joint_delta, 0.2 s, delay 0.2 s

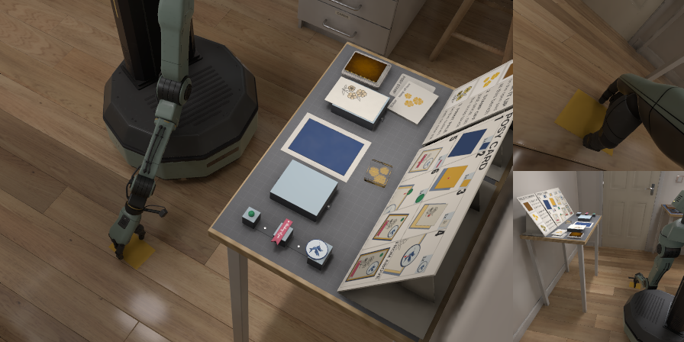R joints 55 9 58 -22 -34 34, 362 -440 21, 0 0 -100, 27 -96 0, 54, tips 19 6 148, 19 106 150, 8 52 90, -14 48 80. Torso joints 98. Base. Camera 1452 -676 2079, -45 32 -84, 57 82 1

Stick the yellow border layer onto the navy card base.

R500506482493511508501t501500501i501501501m500500500r500500500 B500500500
